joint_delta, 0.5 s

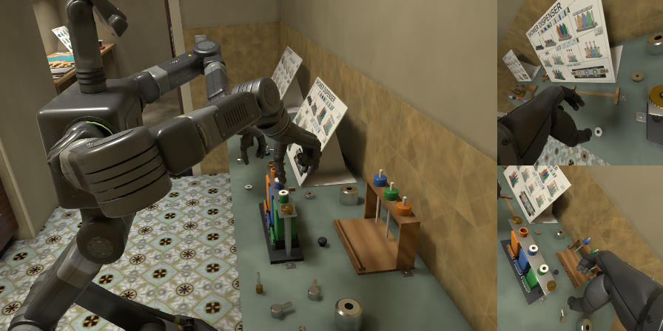R joints 125 60 -109 117 -89 58 -150, 457 -196 1071, 0 0 -100, 87 50 0, 55, tips 14 11 124, 24 82 125, 6 82 125, -10 40 66, -21 39 60. L joints 108 41 -114 132 63 -98 133, 392 197 938, 0 0 -100, -74 -67 0, 47, tips 15 -16 124, 24 -78 126, 6 -77 126, -10 -40 66, -22 -39 60. Torso joints 284. Base. Camera 315 -964 1470, 5 90 -43, 99 -8 -7

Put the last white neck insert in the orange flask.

R500505501495505503489499t500500500i500500500m500500500r500500500l500500500 L415441478475515445709501t500500500i500500500m500500500r500500499l501500499 B500500500
